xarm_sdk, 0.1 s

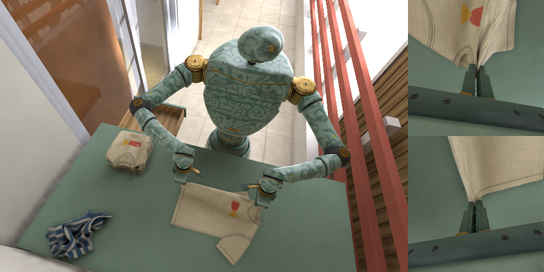R 512 -168 876, 11 0 -99, 99 0 11, 3. L 524 168 897, 9 0 -100, -100 1 -9, 5. Base. Camera 886 -24 1811, -57 -10 -82, -25 97 5
right.set_servo_cartesian([512.4, -168.5, 876.1, 173.9, 0.0, 90.0])
right.set_gripper_position(25)
left.set_servo_cartesian([524.1, 168.2, 896.6, -174.7, 0.0, -90.3])
left.set_gripper_position(42)
base.move(0.0, 0.0, 0.0)

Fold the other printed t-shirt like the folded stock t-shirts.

right.set_servo_cartesian([524.2, -168.2, 896.5, 171.9, 0.1, 90.0])
right.set_gripper_position(7)
left.set_servo_cartesian([539.1, 168.4, 923.9, -172.5, 0.3, -90.3])
left.set_gripper_position(29)
base.move(-0.1, 0.0, 0.0)
